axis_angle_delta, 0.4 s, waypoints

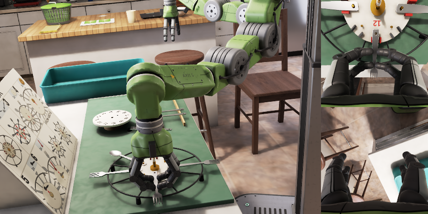R 516 -464 985, 0 0 -100, 0 100 0, 126, tips 18 -74 147, 18 74 147, -18 74 147, -18 -74 147. L 337 657 861, 0 0 -100, -95 -31 0, 6, tips 19 11 130, 18 -10 131, -18 -9 131, -18 9 131. Base. Camera 114 1389 1362, 24 -90 -37, -97 -23 -8

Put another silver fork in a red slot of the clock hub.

right position: 0.0 0.0 0.0; rotation: 0.87 0.49 -0.03 0.1; index: 0.0 0.0 0.0; middle: 0.0 0.0 0.0; ring: 0.0 0.0 0.0
left position: -0.1 -0.1 -0.1; rotation: -0.23 -0.64 0.73 0.7; gripper: 0.0; thumb: 0.0 -0.9 -0.6; index: 0.0 1.3 -0.8; middle: 0.0 1.2 -0.7; ring: 0.0 -1.3 -0.8
base: 0.0 0.0 0.0
